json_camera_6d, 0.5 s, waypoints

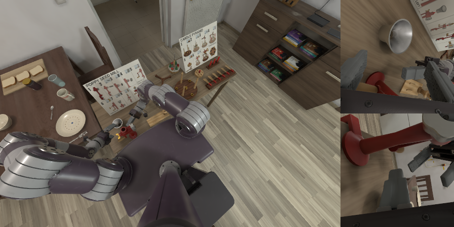R -318 86 864, -52 85 -11, -18 -24 -95, 0. L -409 124 803, 17 -38 91, 37 -83 -41, 94. Base. Camera 911, 0 -36 -93
{"right": {"position": [-0.318, 0.086, 0.864], "rotation": [0.834, 0.474, -0.282, -0.184, -0.242, -0.953], "gripper": 0.000}, "left": {"position": [-0.409, 0.124, 0.803], "rotation": [-0.914, -0.405, 0.001, 0.368, -0.832, -0.415], "gripper": 0.094}, "base": [0.000, 0.000, 0.000]}

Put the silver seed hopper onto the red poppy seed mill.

{"right": {"position": [-0.318, 0.086, 0.864], "rotation": [0.834, 0.475, -0.282, -0.185, -0.241, -0.953], "gripper": 0.000}, "left": {"position": [-0.414, 0.093, 0.834], "rotation": [-0.935, -0.354, -0.005, 0.349, -0.925, 0.152], "gripper": 0.094}, "base": [0.000, 0.000, 0.000]}
